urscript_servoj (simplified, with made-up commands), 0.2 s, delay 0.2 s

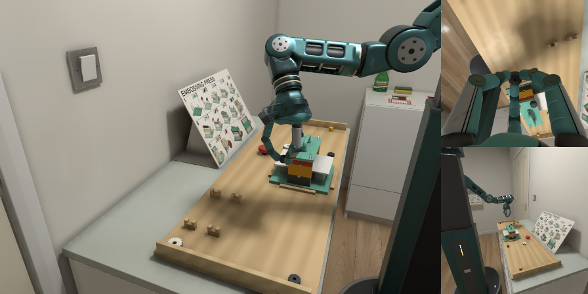R joints 75 40 55 39 -110 74, 266 -447 193, 0 0 -100, -77 -64 0, 17, tips 0 -16 152, 16 9 152, -15 9 152. Torso joints 841. Base. Camera 944 -309 528, -83 -38 -42, -41 91 -1
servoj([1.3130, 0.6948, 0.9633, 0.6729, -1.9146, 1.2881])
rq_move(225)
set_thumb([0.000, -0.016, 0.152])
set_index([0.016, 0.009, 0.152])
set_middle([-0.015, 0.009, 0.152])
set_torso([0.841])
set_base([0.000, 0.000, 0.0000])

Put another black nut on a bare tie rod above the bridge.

servoj([1.3139, 0.6937, 0.9655, 0.6741, -1.9157, 1.2878])
rq_move(251)
set_thumb([0.000, -0.006, 0.148])
set_index([0.002, 0.001, 0.145])
set_middle([-0.002, 0.003, 0.145])
set_base([-0.112, 0.000, 0.0077])
